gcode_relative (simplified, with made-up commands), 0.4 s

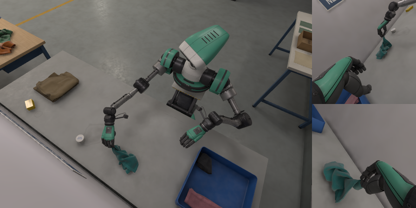R 774 -219 149, 25 15 -96, 82 49 30, 0, tips 15 44 122, 20 58 126, 5 54 123, -12 51 122, -27 54 110. L 547 176 251, 23 -13 -96, -84 48 -27, 47, tips 15 -16 124, 21 -77 126, 4 -78 125, -13 -79 122, -27 -81 109. Base. Camera 978 168 1161, -51 -25 -82, -50 86 5

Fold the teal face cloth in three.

T1 G91 G1 X0.4 Y0.2 Z-0.1 A0.3 B0.5 C0.1 S0.0
T2 G91 G1 X0.7 Y0.0 Z1.0 A0.0 B0.5 C0.0 S47.2
